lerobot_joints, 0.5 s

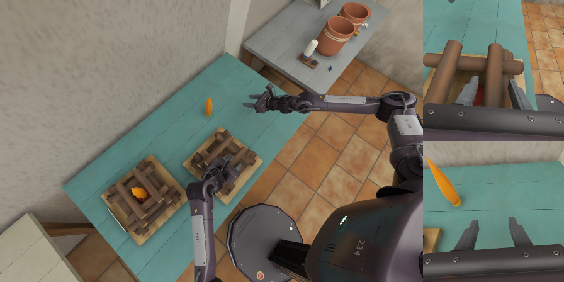R joints 51 69 -80 90 -8 -17 -93, 637 -375 118, 80 7 -60, 8 -100 -1, 52. L joints 46 27 -58 86 -60 -2 -144, 486 -65 129, 0 -75 -66, -100 0 0, 52. Torso joints 791. Base. Camera 422 221 964, 22 -32 -92, -75 -66 5
{"right_j1.pos": 51.3, "right_j2.pos": 69.0, "right_j3.pos": -79.8, "right_j4.pos": 90.3, "right_j5.pos": -8.3, "right_j6.pos": -17.4, "right_j7.pos": -93.2, "right_grip.pos": 47, "left_j1.pos": 46.0, "left_j2.pos": 27.1, "left_j3.pos": -58.1, "left_j4.pos": 86.0, "left_j5.pos": -59.8, "left_j6.pos": -1.6, "left_j7.pos": -143.6, "left_grip.pos": 47, "t1.pos": 790.9, "forward.pos": 0.0, "left.pos": 0.0, "turn_left.pos": 0.0}

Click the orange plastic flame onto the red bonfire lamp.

{"right_j1.pos": 54.6, "right_j2.pos": 52.5, "right_j3.pos": -78.0, "right_j4.pos": 83.0, "right_j5.pos": -14.9, "right_j6.pos": -29.3, "right_j7.pos": -90.9, "right_grip.pos": 59, "left_j1.pos": 45.2, "left_j2.pos": 33.8, "left_j3.pos": -53.6, "left_j4.pos": 97.2, "left_j5.pos": -62.0, "left_j6.pos": -2.4, "left_j7.pos": -135.5, "left_grip.pos": 47, "t1.pos": 790.9, "forward.pos": 0.0, "left.pos": 0.0, "turn_left.pos": 0.0}
